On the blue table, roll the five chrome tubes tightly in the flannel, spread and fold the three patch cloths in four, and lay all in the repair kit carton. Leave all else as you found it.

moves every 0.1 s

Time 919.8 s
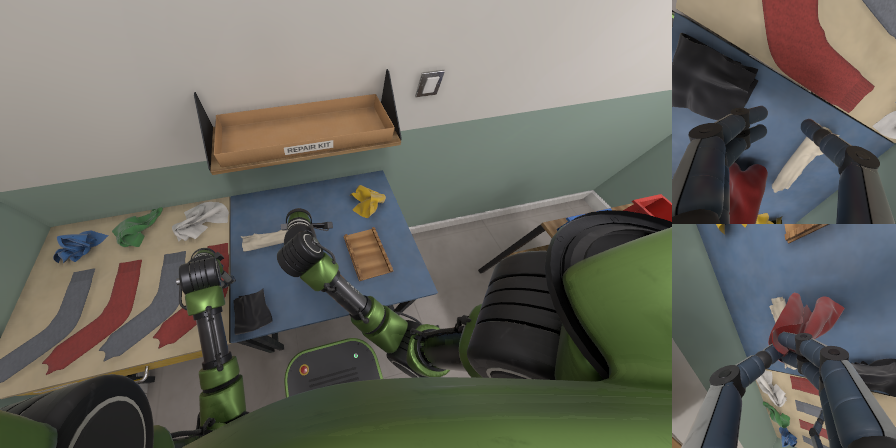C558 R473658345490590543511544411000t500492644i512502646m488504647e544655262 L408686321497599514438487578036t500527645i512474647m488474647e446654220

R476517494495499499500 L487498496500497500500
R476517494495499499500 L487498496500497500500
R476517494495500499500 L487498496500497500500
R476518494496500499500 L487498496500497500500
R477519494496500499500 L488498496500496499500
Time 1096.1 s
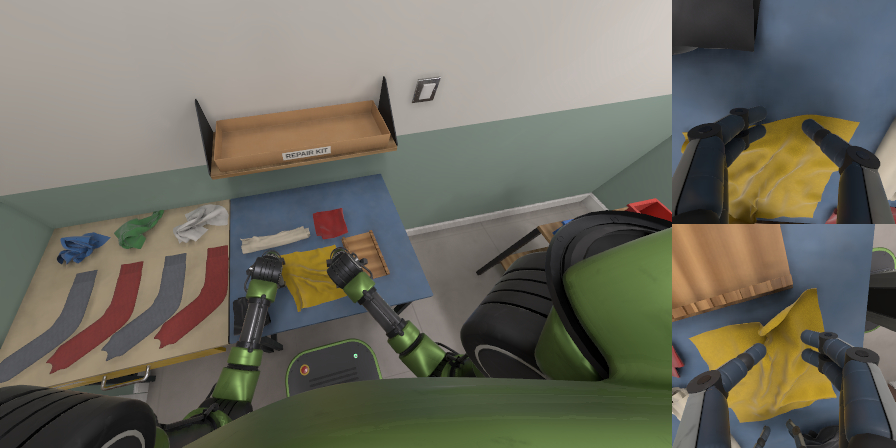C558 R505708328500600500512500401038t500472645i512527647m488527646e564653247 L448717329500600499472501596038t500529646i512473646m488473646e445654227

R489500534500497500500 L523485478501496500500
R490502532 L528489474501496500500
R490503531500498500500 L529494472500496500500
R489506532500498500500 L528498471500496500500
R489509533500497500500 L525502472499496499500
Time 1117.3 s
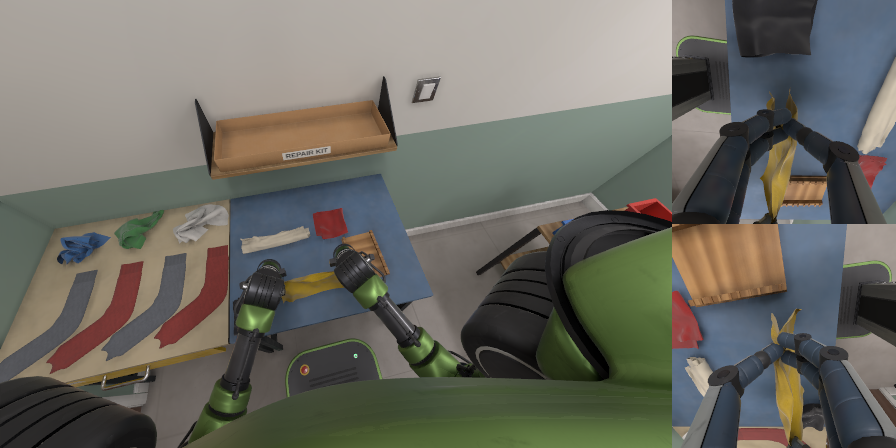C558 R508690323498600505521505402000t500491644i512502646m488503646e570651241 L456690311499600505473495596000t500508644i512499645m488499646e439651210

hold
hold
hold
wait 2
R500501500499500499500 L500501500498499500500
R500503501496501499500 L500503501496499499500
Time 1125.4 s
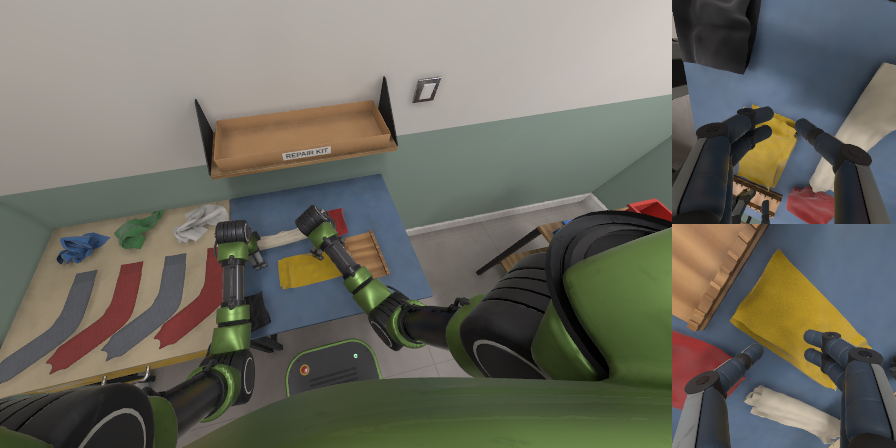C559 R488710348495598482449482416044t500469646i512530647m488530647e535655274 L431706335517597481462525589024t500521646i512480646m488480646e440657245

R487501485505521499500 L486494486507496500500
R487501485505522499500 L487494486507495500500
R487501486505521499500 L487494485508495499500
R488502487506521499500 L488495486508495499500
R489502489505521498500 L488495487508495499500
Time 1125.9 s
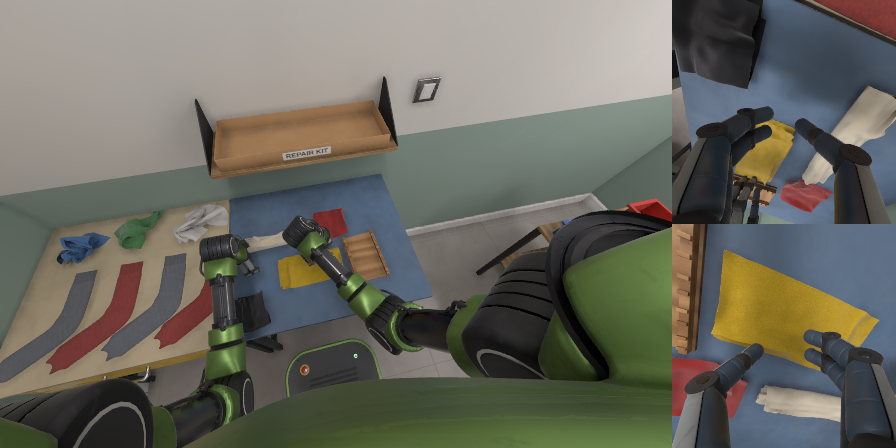C559 R482710342492599493425490435044t500469646i512530647m488530647e533655272 L425704330519598493455515588024t500521646i512480646m488480646e441658234

R488504489504522498500 L489495487508495499500
R488507491503521497500 L489495485509495499500
R488513491502520496500 L489496485509495499500
R489518492501519496500 L490496486509494498500
R492518494500516497500 L492497489507495499500
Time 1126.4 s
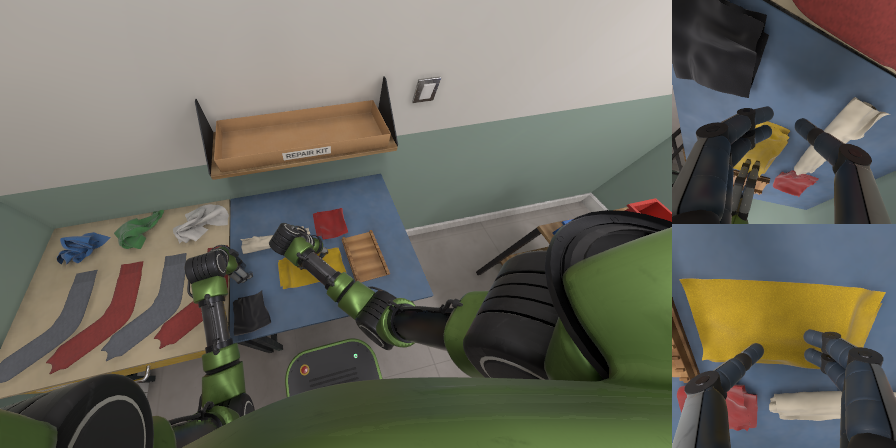C559 R477715338496600500408497461044t500469646i512530647m488530647e527653275 L420702325521597508449504586024t500521646i512480646m488480646e444658224

R495515496500512498500 L495498491505496499500
L498499495503498500500
R500504499
L500499499
hold
hold
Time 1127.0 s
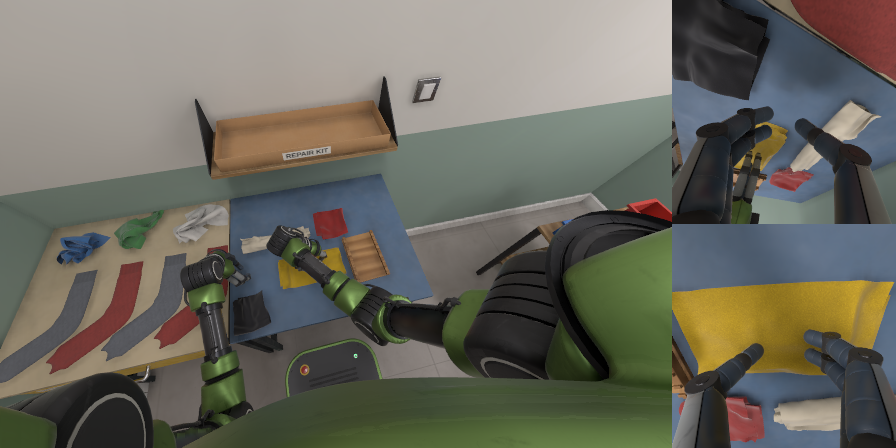C559 R475719338498600500404498471044t500469646i512530647m488530647e524652277 L418702323522597513446501584024t500521646i512480646m488480646e446658220

hold
hold
hold
L502499499
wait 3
R501501499
R501503499500501500500
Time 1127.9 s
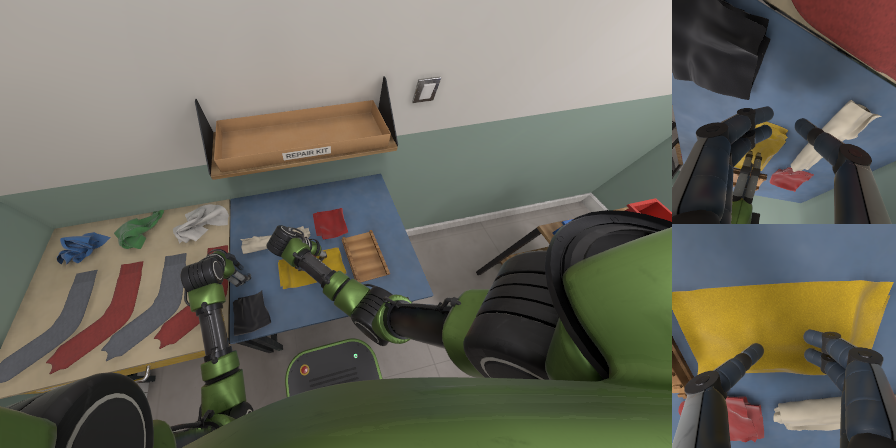C559 R475719338498600500404498471044t500469646i512530647m488530647e524652277 L419702323522597513446501584024t500521646i512480646m488480646e446658220

R501507499
R501509500
R501511500500501500500
R501511500
R501509499
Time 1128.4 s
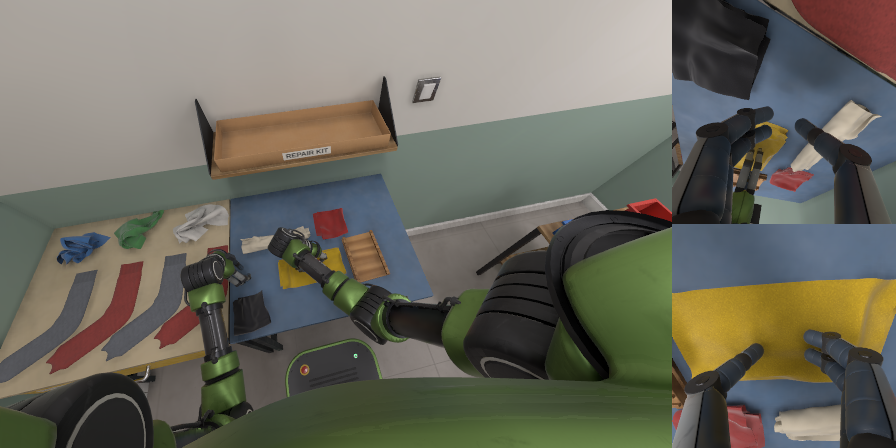C559 R475723338498600500404498473044t500469646i512530647m488530647e524652277 L419702323522597513446501584024t500521646i512480646m488480646e446658220

R501507499
hold
hold
hold
Rt500505500i500495500m500495500
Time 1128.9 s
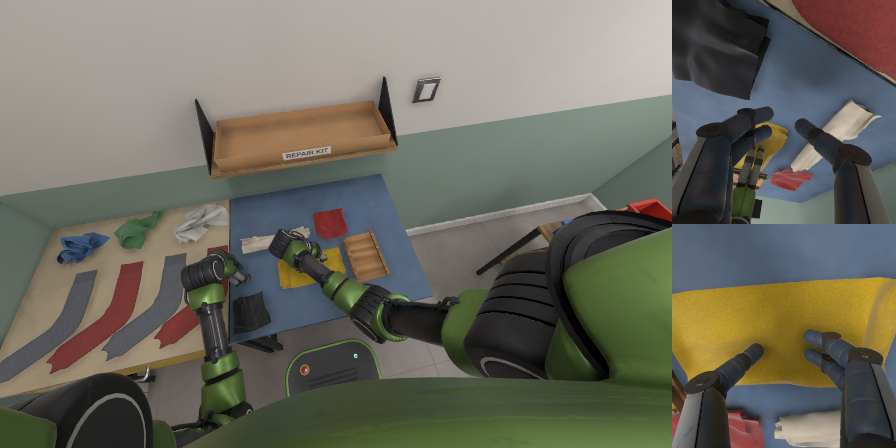C559 R475725338499600500404499473044t500469645i512530647m488530647e523651278 L419702323522597513446501584024t500521646i512480646m488480646e446658220

hold
R501502499i500495500m500495500
Rt500505500i500495500m500495500
Rt500505500i500495500m500495500
Ri500495500m500495500
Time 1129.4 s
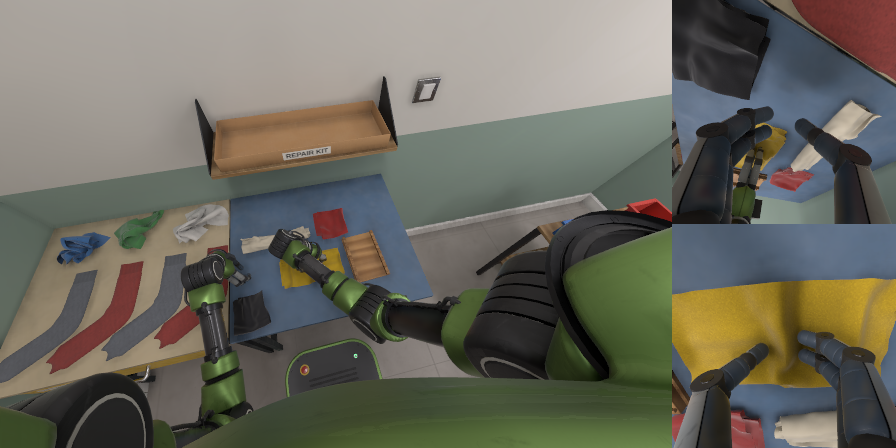C558 R478721342499600500404499472030t500475645i512522647m488522647e526648282 L421698326521597513445501583024t500521646i512480646m488480646e449654224

Rt500504500i500495500m500495500
Rt500504500i500495500m500495500
Rt500504500i500495500m500495500
Rt500504500i500495500m500495500
Rt500504501i500495500m500495500
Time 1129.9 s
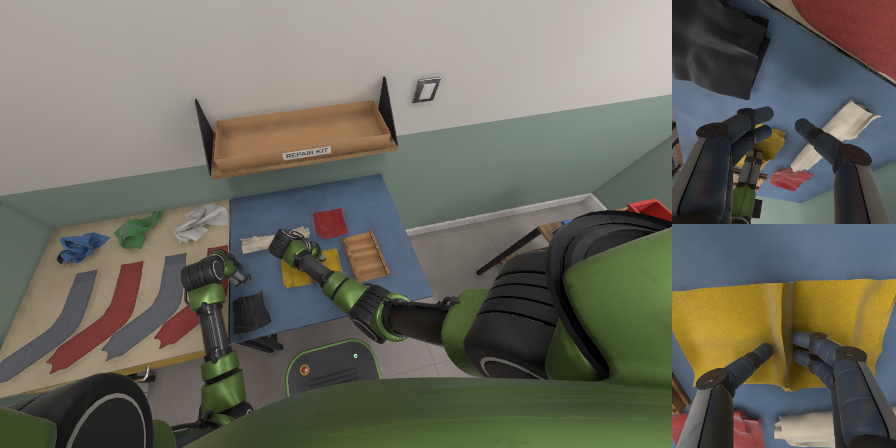C559 R475725338498600500404499473018t500481645i512516647m488516647e523651278 L419702323522597513446501584024t500521646i512480646m488480646e446658220

Rt500504501i500495500m500495500
Rt500504500i500495500m500495500
Rt500505500i500495500m500494500
R501502499t500505500i500495500m500494500
Rt500505500i500495500m500494500
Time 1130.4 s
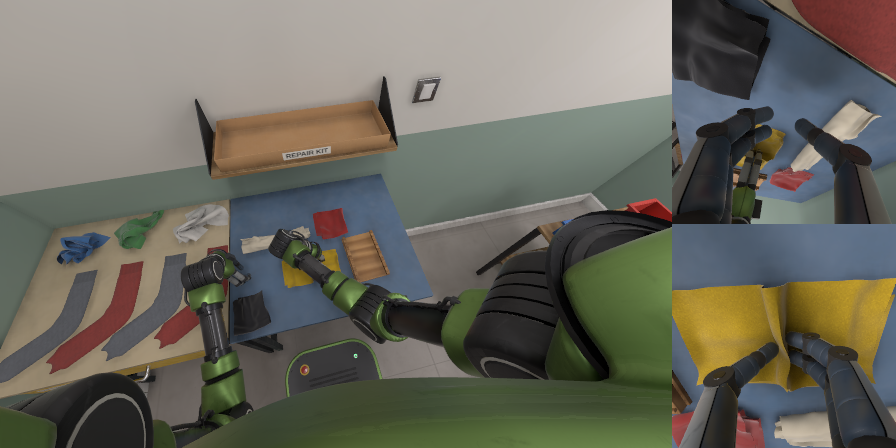C559 R475725338499600500404499473006t500486646i512509647m488509647e523651278 L419702323522597513446501584024t500521646i512480646m488480646e446658220

Rt500505500i500495500m500494500
Rt500505500i500494500m500494500
Rt500505500i500494500m500494500
Rt500505500i500494500
Rt500506497i500495497m500494497
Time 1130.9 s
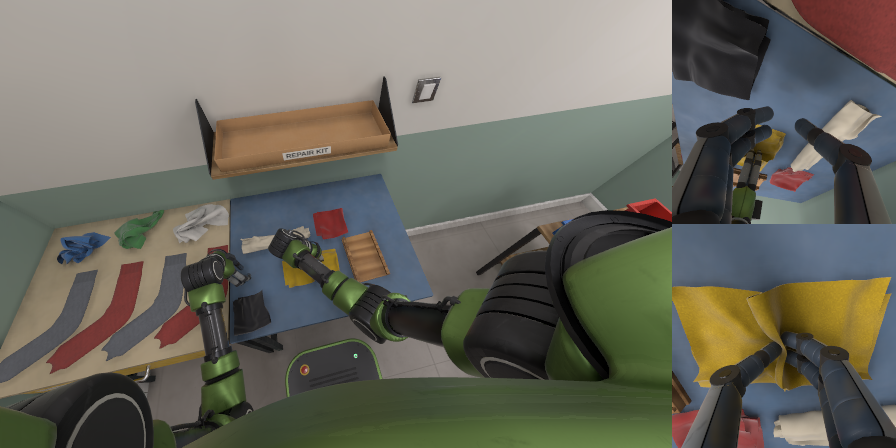C558 R477721342498600500404498472000t500489647i512505648m488505648e526648282 L421698326521597513445501583024t500521646i512480646m488480646e449654224

Rt500518491i500486493m500485492
Rt500527484i500479488m500477487
Rt500529482i500477487m500475486
Rt500528483
hold
Rm500476487
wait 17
R502500499
R502498499
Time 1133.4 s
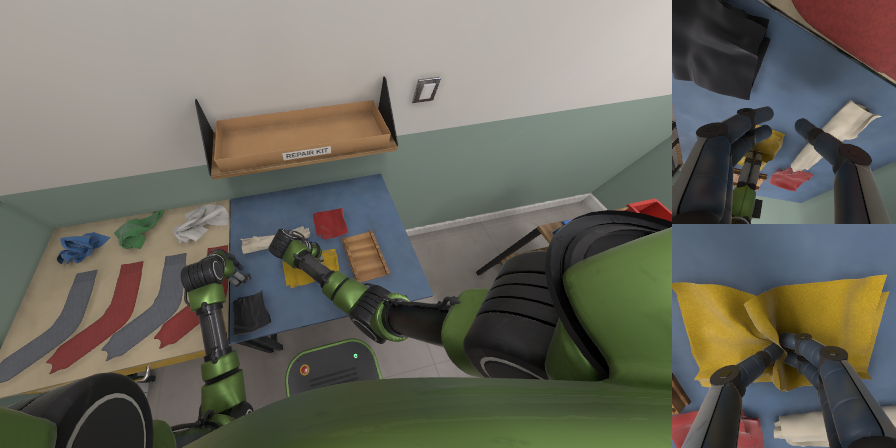C559 R475725338498600500404498473000t500492645i512502646m488503647e523651278 L419702323522597513446501584024t500521646i512480646m488480646e446658220

R502495499500501501500
R502491499
R502489499500500502500
R501487499
R501488499500500502500
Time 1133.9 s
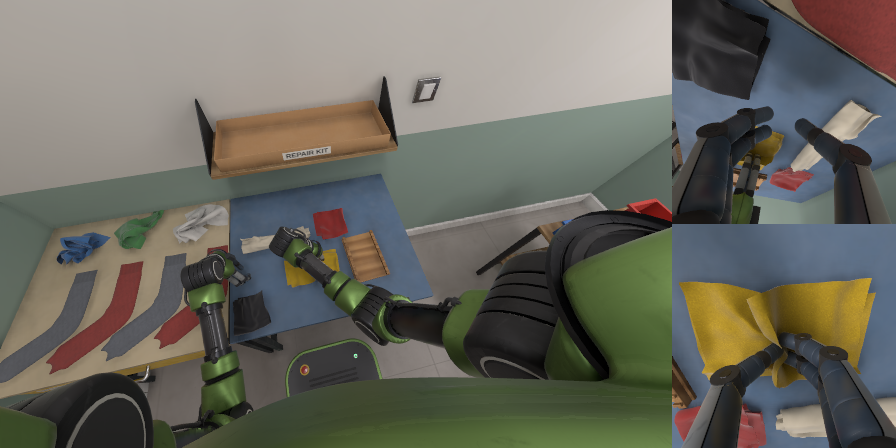C559 R476722338497600500404497473000t500492645i512502646m488503647e525652277 L419701323522597513446501584024t500521646i512480646m488480646e446658220

R501489499
R501491499501500502500
R501493499
hold
hold
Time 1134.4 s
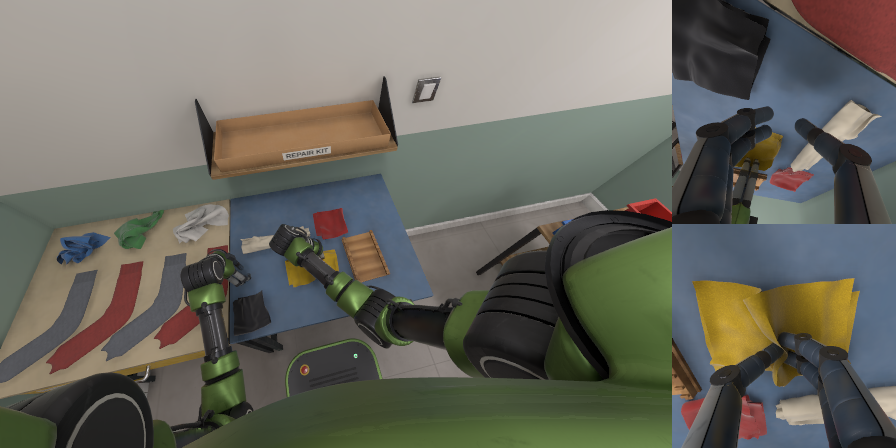C559 R476718338494600501404495473000t500492645i512502646m488503647e526653275 L419702323522597513446501584024t500521646i512480646m488480646e446658220

hold
hold
R500496500500500501500
R501493500500500502500
R501488499500500504500
R502485499501500505500
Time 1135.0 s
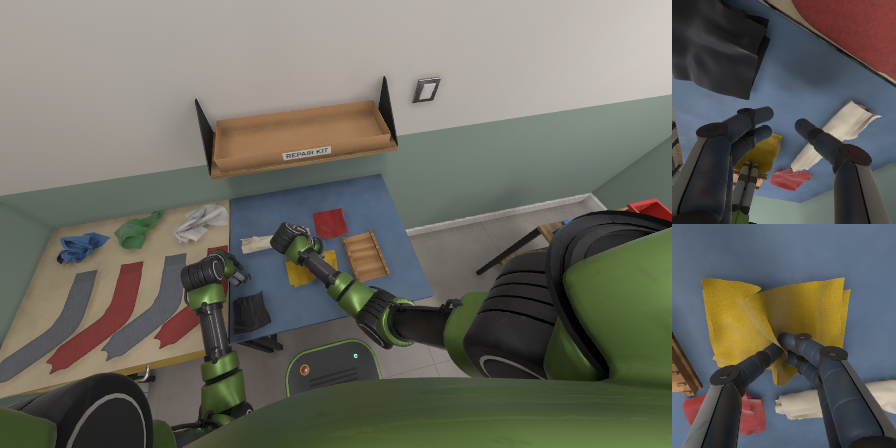C559 R476716338492600501404493473000t500492645i512502646m488503647e527653275 L419702323522597513446501584024t500521646i512480646m488480646e446658220

R502482500501501506500
R502480500501501506500
R502479501501500506500
R502479500502500506500
R502479500502499506500
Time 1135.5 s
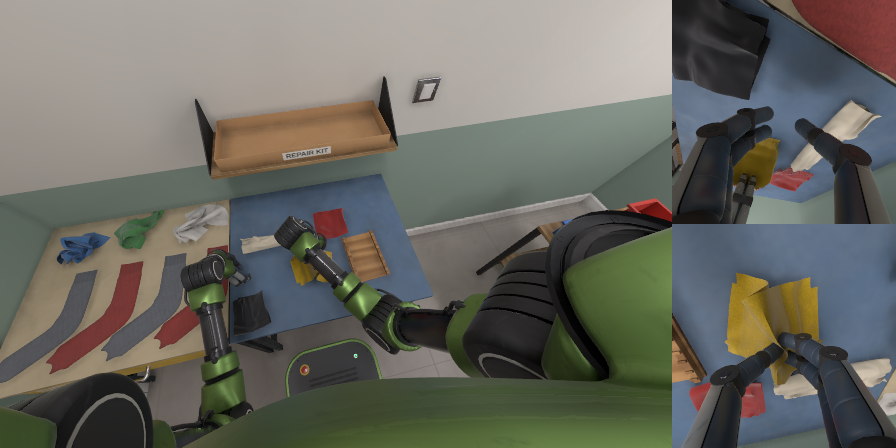C559 R476707338483598503405484473000t500492645i512502646m488503647e531654273 L419702323522597513446501584024t500521646i512480646m488480646e446658220

R502479500502499506500
R501479501502498506500
R502480501503498506500
R502480501503499506500
R502482500503499505500
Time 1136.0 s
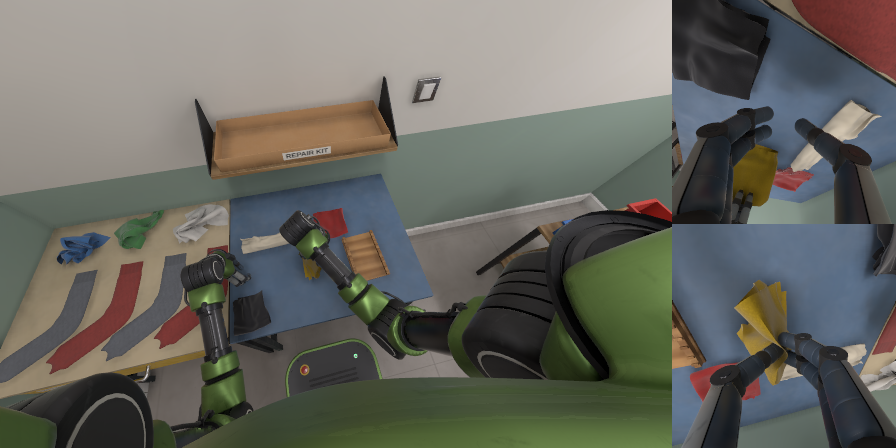C559 R476698339474596507407477471000t500492645i512502646m488503647e534656270 L419702323522597513446501584024t500521646i512480646m488480646e446658220

R501485500502499504500
R501489500501499503500
R500493500
hold
hold
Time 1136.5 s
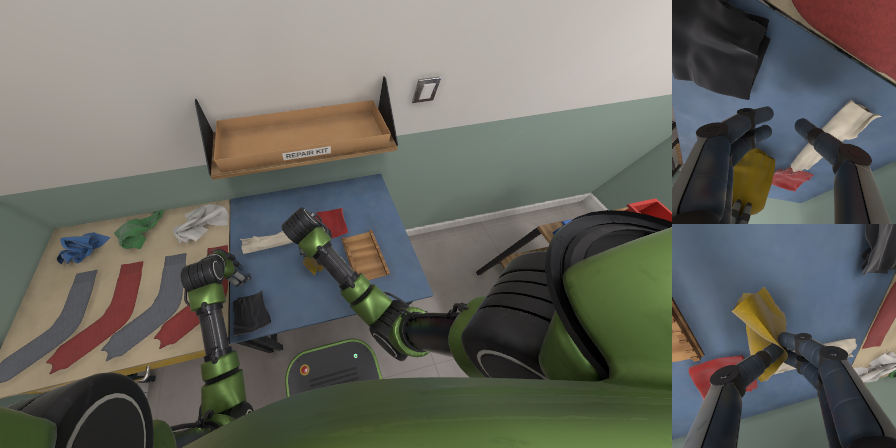C559 R476694339470595508408474469000t500492645i512502646m488503647e535656269 L419702323522597513446501584024t500521646i512480646m488480646e446658220

hold
hold
hold
hold
hold
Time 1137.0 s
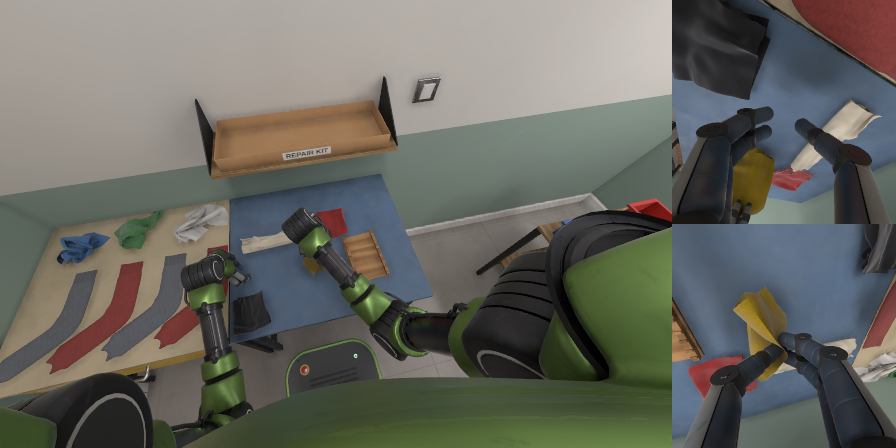C559 R476694339470595508408474469000t500492645i512502646m488503647e535656270 L419702323522597513446501584024t500521646i512480646m488480646e446658220

hold
hold
hold
hold
hold
hold
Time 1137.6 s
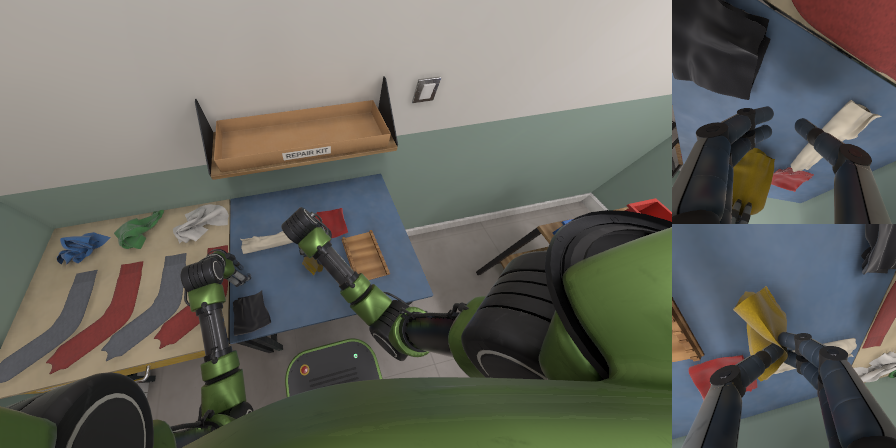C559 R476694339470595508408474469000t500492645i512502646m488503647e535656270 L419702323522597513446501584024t500521646i512480646m488480646e446658220

hold
hold
hold
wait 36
R501499500502497500500
R501498501503495499500
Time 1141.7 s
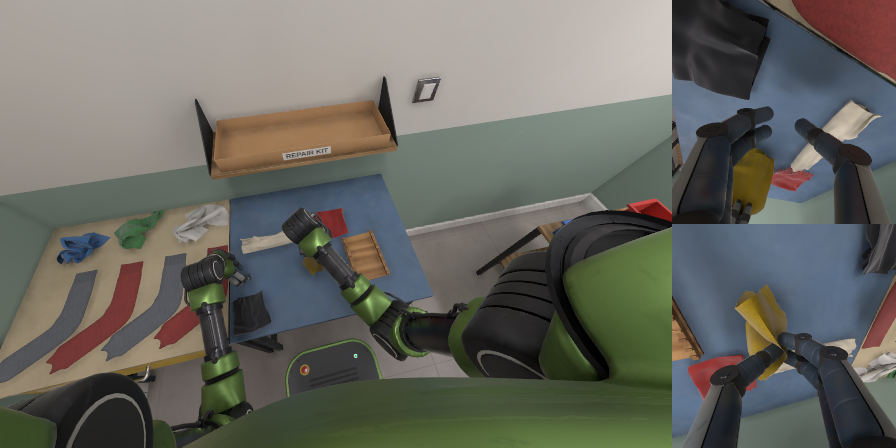C559 R476694339470595508409474468000t500492645i512502646m488503647e535656269 L419702323522597513446501584024t500521646i512480646m488480646e446658220

R501497501505491497500
R500497502507488496500
R501497503509485496500
R501496503510483496500
R501496503510483495500
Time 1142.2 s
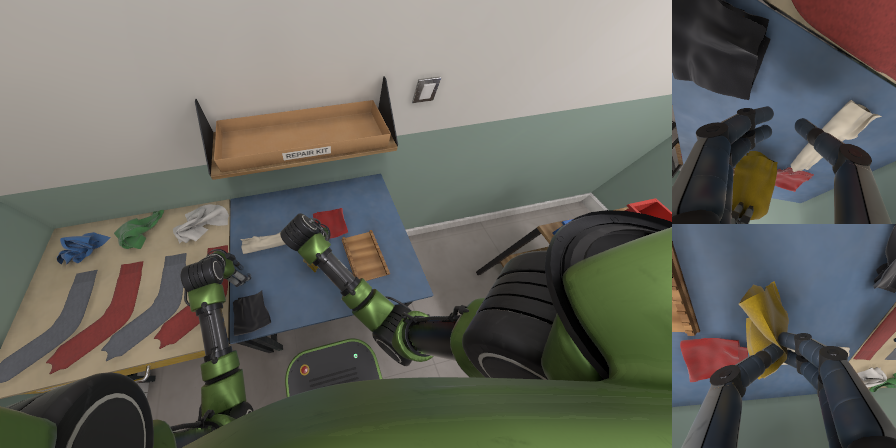C559 R476693341474596513415483450000t500492645i512502646m488503647e537656267 L419702323522597513446501584024t500521646i512480646m488480646e446658220

R501496504510483495500
R501497504510483495500
R501497504510483495500
R501498504510483495500
R501498504510483495500
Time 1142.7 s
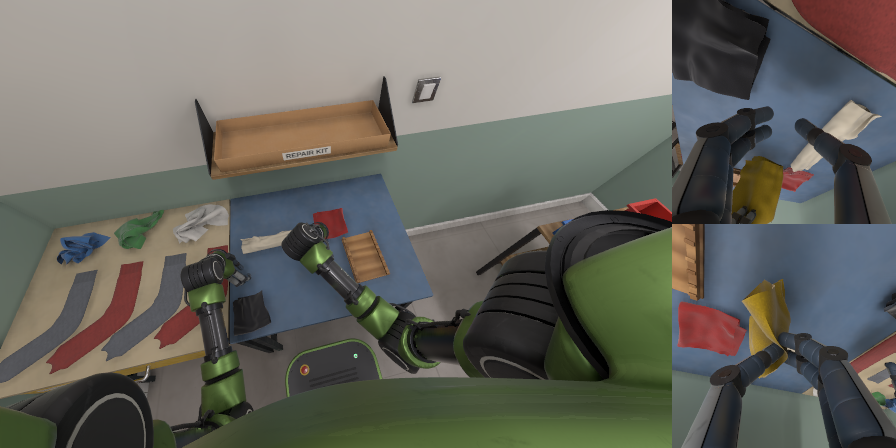C559 R476692343477595521432500426000t500492645i512502646m488503647e540657263 L419702323522597513446501584024t500521646i512480646m488480646e446658220

R501499504510483495500
R502499503510483494500
R501499504509483493500
R501499504509483492500
R501499504509484491500
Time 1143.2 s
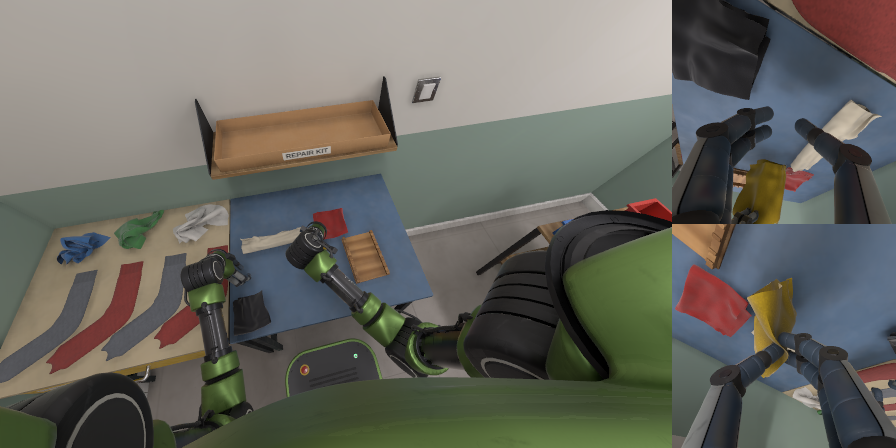C559 R477692346481594528455517413000t500492645i512502646m488503647e544658260 L419702323522597513446501584024t500521646i512480646m488480646e446658220

R501499504509484491500
R501500504508484491500
R501500504508484491500
R501500504508484491500
R501499504509484491500
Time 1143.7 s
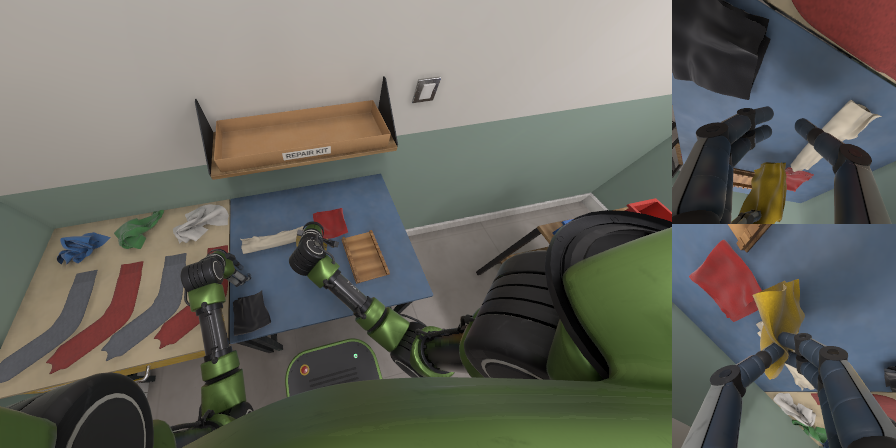C559 R477692348487592536480533408000t500492645i512502646m488503647e547658258 L419702323522597513446501584024t500521646i512480646m488480646e446658220

R501499504509483491500
R502500504509484491500
R502500504508484491500
R502500504507486492500
R501500503506488494500
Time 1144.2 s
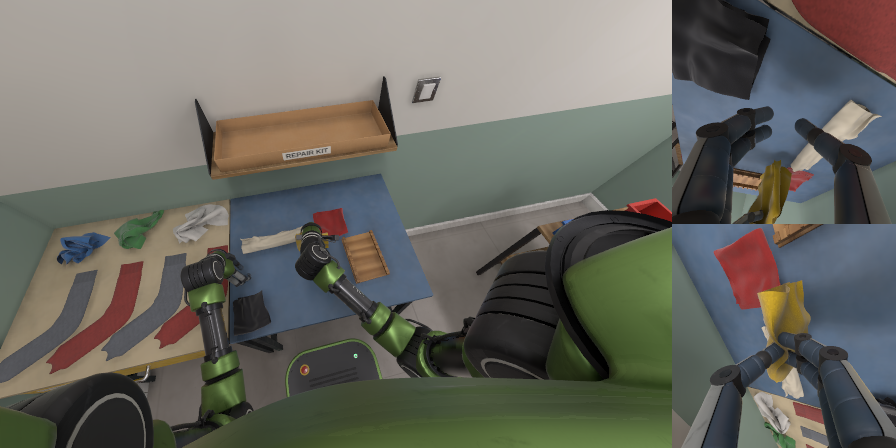C559 R477692350490589544507544411000t500492645i512502646m488503647e550658255 L419702323522597513446501584024t500521646i512480646m488480646e446658220

R501499502505492496500
R501499501503495498500
hold
hold
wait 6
R501502498
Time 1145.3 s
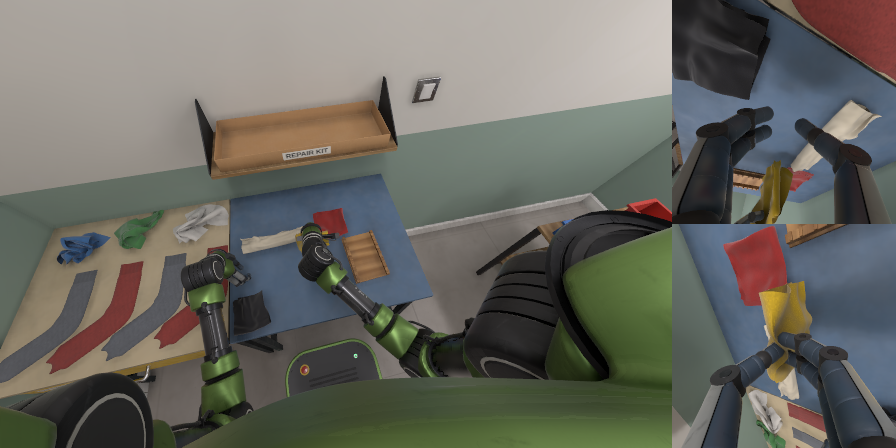C559 R478692351489588546514547413000t500492645i512502646m488503647e551658254 L419702323522597513446501584024t500521646i512480646m488480646e446658220

R501505496501500500500
R502509493502500500500
R503512491
R503514487502500500500
R503513485502500500500
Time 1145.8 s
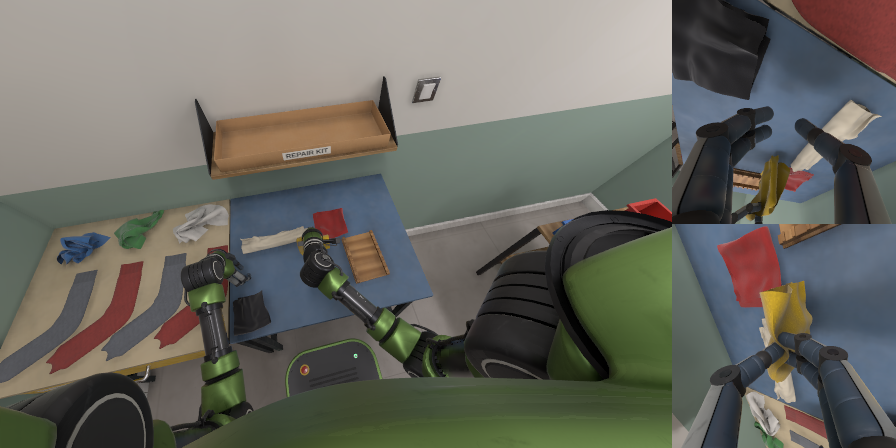C559 R478695349489587547514549414000t500492645i512502646m488503647e553658252 L419702323522597513446501584024t500521646i512480646m488480646e446658220

R504511482
R505509481
R505508480
R505508480
R505508481
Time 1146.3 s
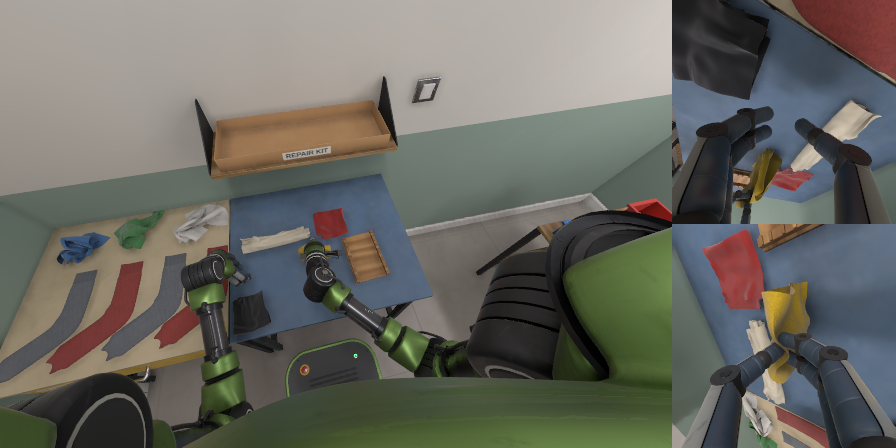C558 R482696344489587549514550415000t500492645i512502646m488503647e562654253 L421698326521597513445501583024t500521646i512480646m488480646e449654224

R505508481
R505509481
R504510481
R505512481
R504512482
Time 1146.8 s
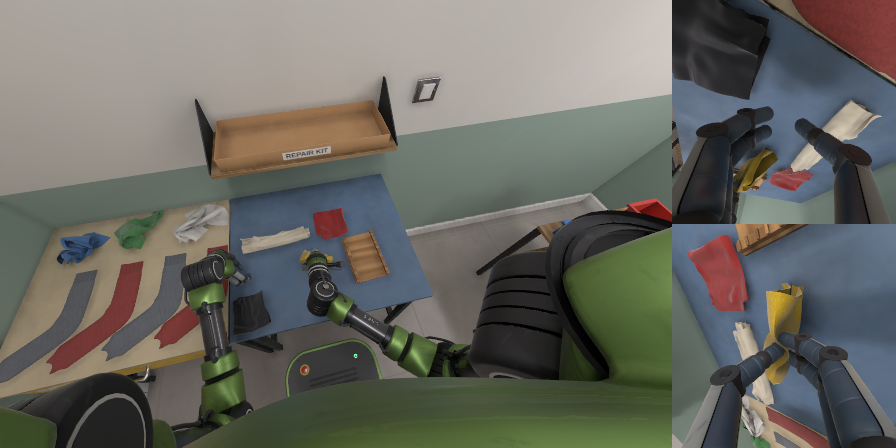C558 R484701336489587549514550415000t500492645i512502646m488503647e567653251 L421698326521597513445501583024t500521646i512480646m488480646e449654224

R504513483
R504514484
R504515485
R504515485
R503515486
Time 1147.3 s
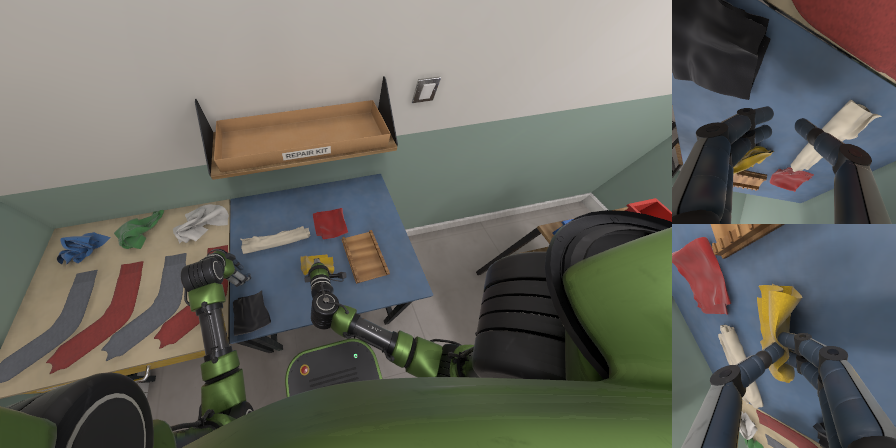C558 R486707330489587549514550415000t500492645i512502646m488503647e571652251 L421698326521597513445501583024t500521646i512480646m488480646e449654224

R503516486
R503517487
R503517488
R503517489
R502516490
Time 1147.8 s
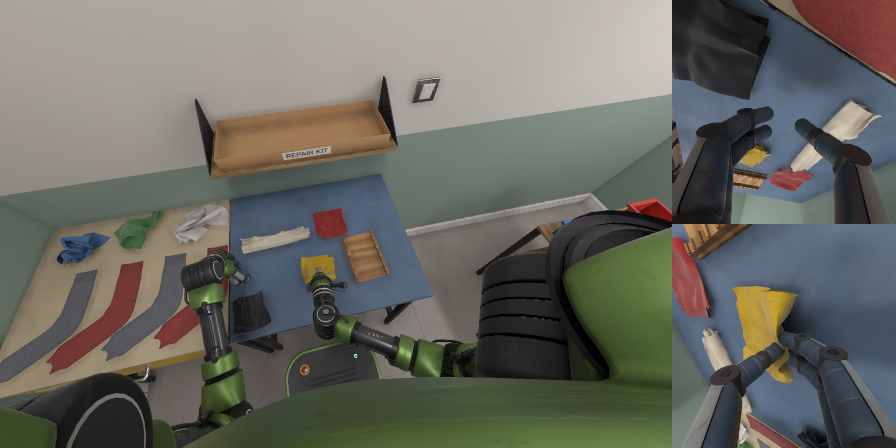C558 R487714325489587549514550415000t500492645i512502646m488503647e573652252 L421698326521597513445501583024t500521646i512480646m488480646e449654224

R502513492
R501509495
R501505497
hold
hold
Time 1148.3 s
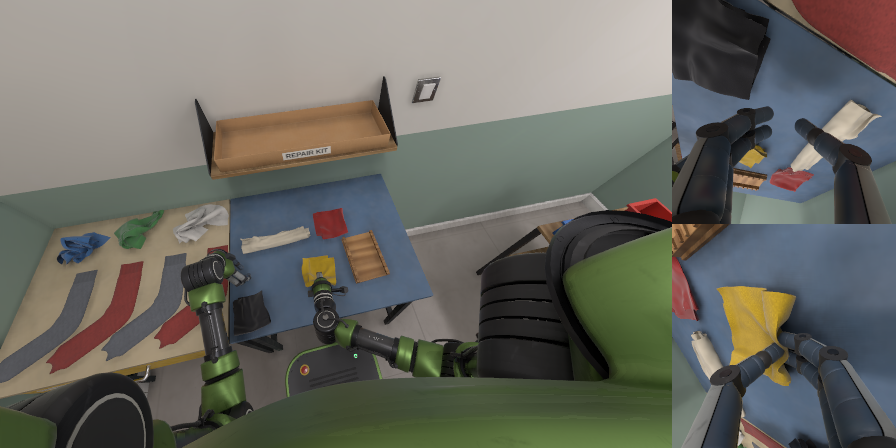C558 R487719323489587549514550415000t500492645i512502646m488503647e573652252 L421698326521597513445501583024t500521646i512480646m488480646e449654224

hold
R501500498t500524486i500482489m500479488
R501500497t500510494i500496496m500494495
R501500495t500493500i500512500m500511499
R501500494t500487501i500515500m500516500
R502500493t500484502i500518501m500517500
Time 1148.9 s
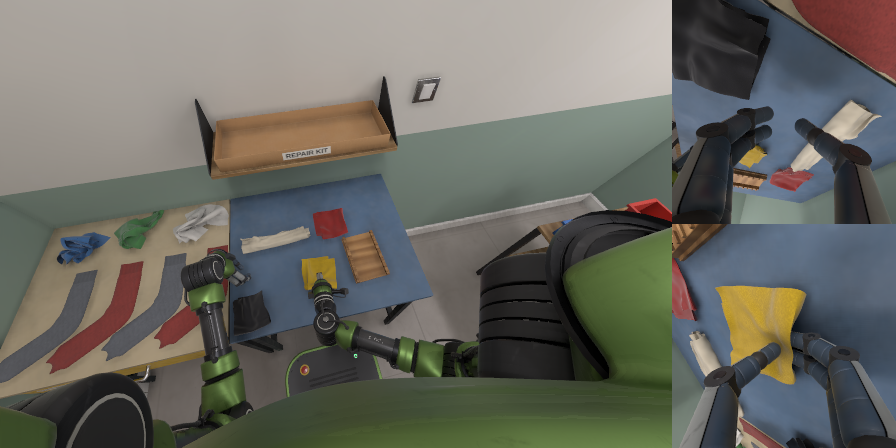C558 R488719321489587549514550415011t500485645i512513646m488513646e573652253 L421698326521597513445501583024t500521646i512480646m488480646e449654224

R502500492t500490502i500511501m500511501
R502500491t500497500m500504500
R502500491i500501500
R502500491
R502499492
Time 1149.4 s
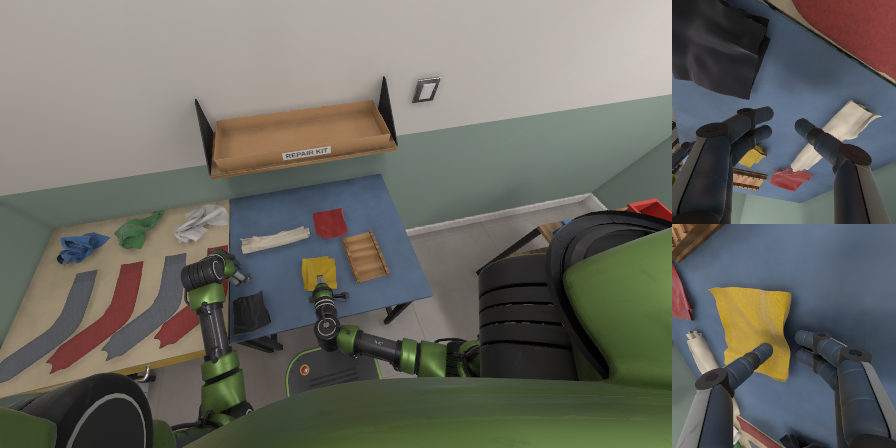C558 R488719318489587549514550415024t500479645i512520647m488520647e575651253 L421698326521597513445501583024t500521646i512480646m488480646e449654224

R502499493
R501499495
R501498495
R502495494499500500500
R502490492497500500500
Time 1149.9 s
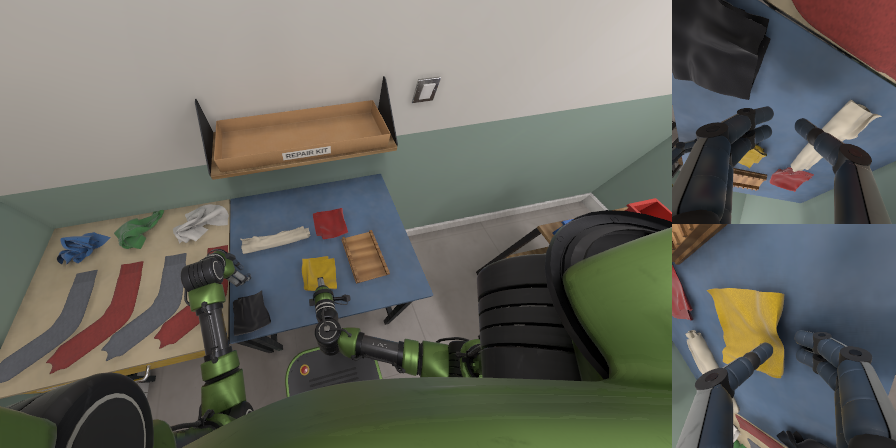C558 R489718315489587548514549414024t500479645i512520647m488520647e577651254 L421698326521597513445501583024t500521646i512480646m488480646e449654224

R502485491495500499500
R501480494491500498500
R501478498488500497500
R500477501487500497500
R499478502487499497500
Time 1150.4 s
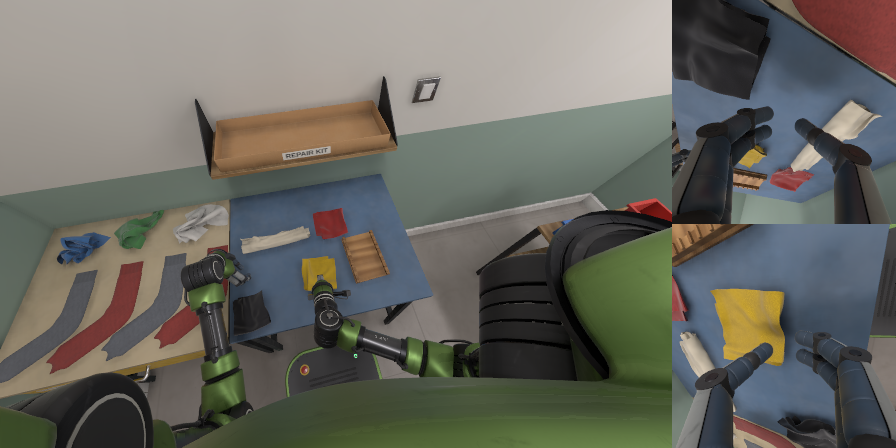C558 R489710314492594534516535408024t500479645i512520647m488520647e578651252 L421698326521597513445501583024t500521646i512480646m488480646e449654224

R499481503489499498500
R499486503492500498500
R500492501
R500496500
hold
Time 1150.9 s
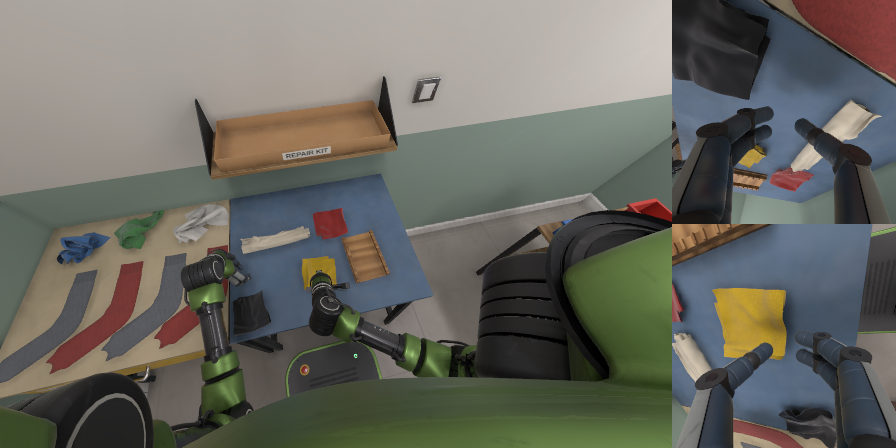C558 R489705314494596526517526405024t500479645i512520647m488520647e575651250 L421698326521597513445501583024t500521646i512480646m488480646e449654224

hold
hold
R500501502499500500500t500493500i500507500m500507500
R499503504498501500500
R498506508496501499500
R498509510495502499500
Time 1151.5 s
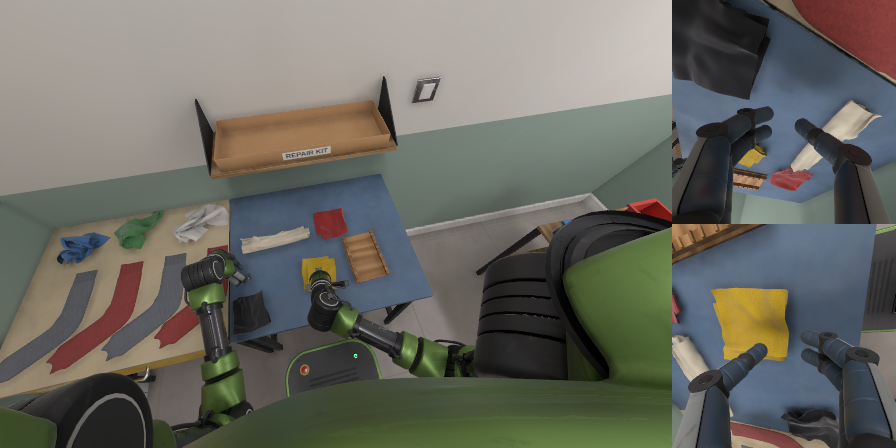C558 R489706316494597524516524404036t500473645i512526647m488526647e573652251 L421698326521597513445501583024t500521646i512480646m488480646e449654224

R498511513494502499500
R497512513494502499500
R498514512493502499500
R498515511492503499500
R499517508492503499500
